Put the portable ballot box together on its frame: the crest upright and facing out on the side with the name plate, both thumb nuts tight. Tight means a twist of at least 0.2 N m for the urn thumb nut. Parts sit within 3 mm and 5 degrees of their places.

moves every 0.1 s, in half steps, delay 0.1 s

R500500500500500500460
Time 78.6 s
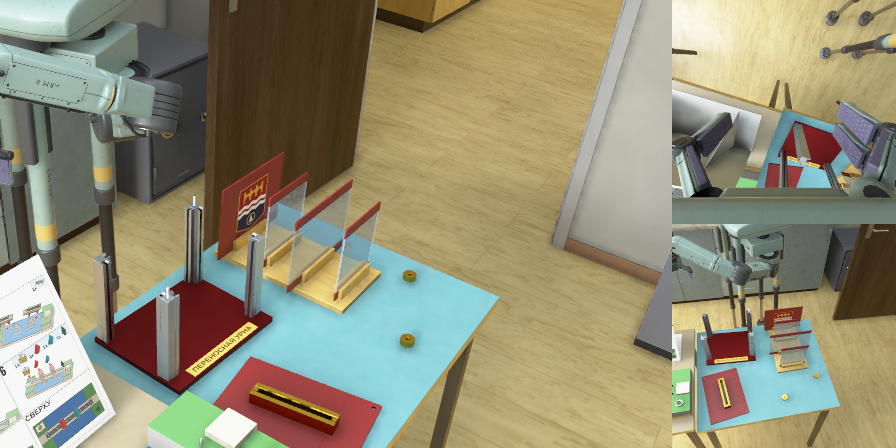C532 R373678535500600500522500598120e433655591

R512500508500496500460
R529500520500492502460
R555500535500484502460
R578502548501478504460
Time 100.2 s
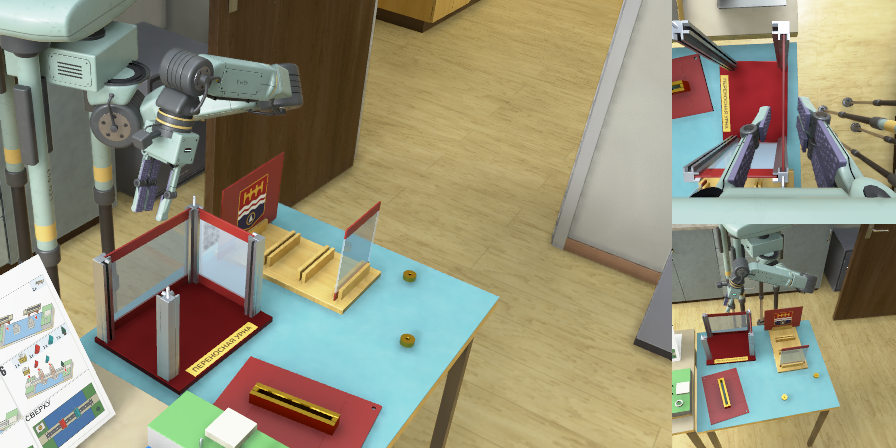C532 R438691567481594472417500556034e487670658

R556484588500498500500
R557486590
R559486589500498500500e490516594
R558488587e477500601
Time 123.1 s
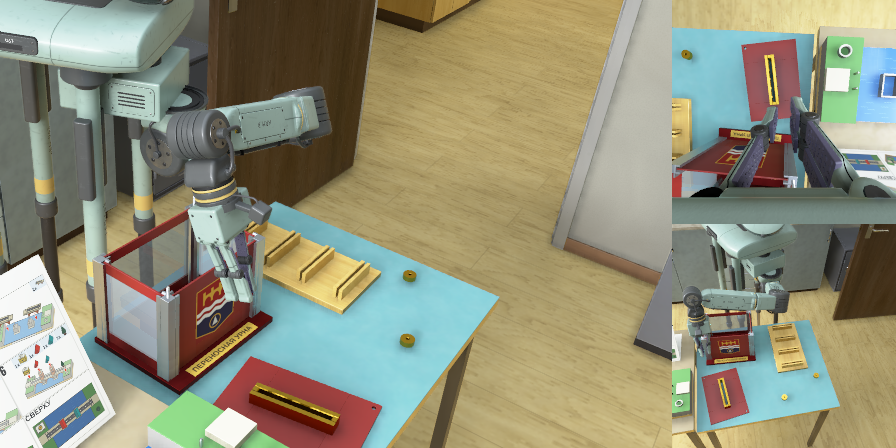C532 R482685504531594484452501412016e500653593

R510518500503498503540
R524542497504498509540
R540570495507496515540
R548588495508494519538
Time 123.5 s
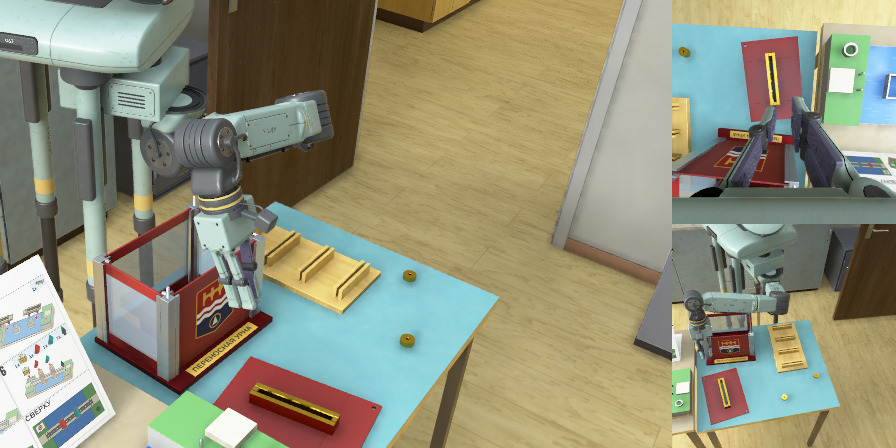C532 R485689504528595486453501412022e501656593

R552594495509492521500
R552594495509494521500
R552594495508494519500
R552594495508494519500
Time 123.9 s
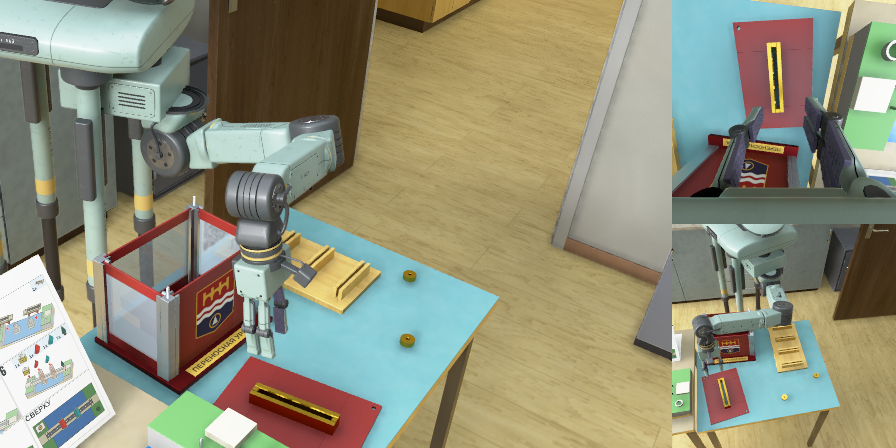C532 R496709503514599494457500410057e508668593

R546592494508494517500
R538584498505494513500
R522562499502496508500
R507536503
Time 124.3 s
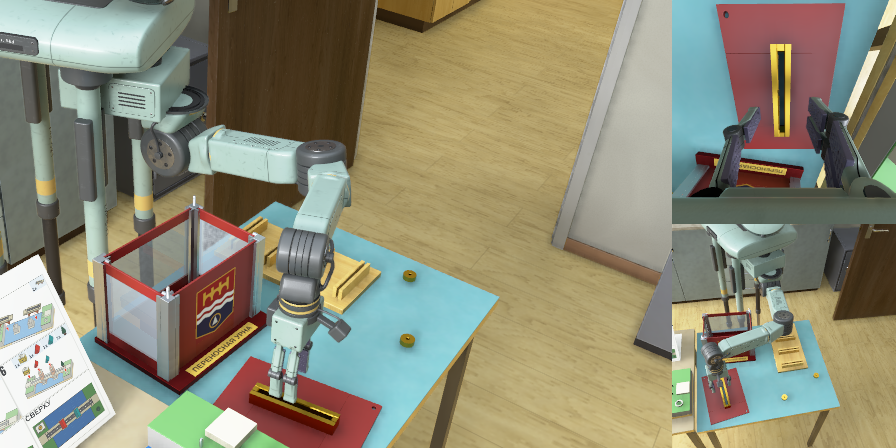C532 R505727502502600499461500408060e511681592

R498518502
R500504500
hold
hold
